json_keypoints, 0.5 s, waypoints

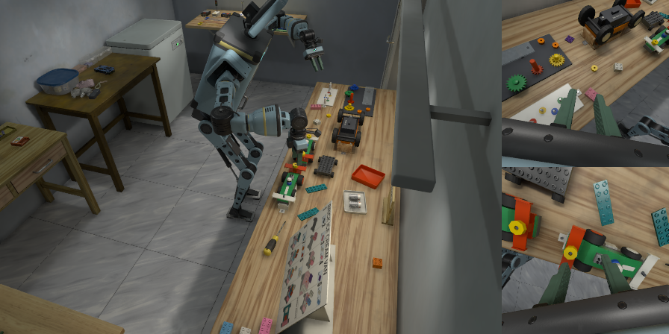R 428 -532 146, 1 0 -100, 46 -89 0, 48. L 450 245 219, 44 -54 -72, -79 -62 -1, 27. Base. Camera 554 -1750 1127, -21 74 -64, 97 23 -4
{"right": {"points": [427.1, -531.7, 265.8, 412.5, -501.7, 145.6, 443.9, -561.9, 146.0]}, "left": {"points": [397.6, 309.6, 305.2, 431.4, 230.3, 218.5, 468.6, 259.6, 219.1]}, "base": [0.0, 0.0, 0.000]}

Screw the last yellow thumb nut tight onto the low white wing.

{"right": {"points": [458.0, -386.9, 269.7, 429.4, -369.8, 149.5, 488.0, -404.0, 149.8]}, "left": {"points": [397.9, 309.1, 305.4, 431.6, 229.8, 218.7, 468.9, 259.0, 219.3]}}
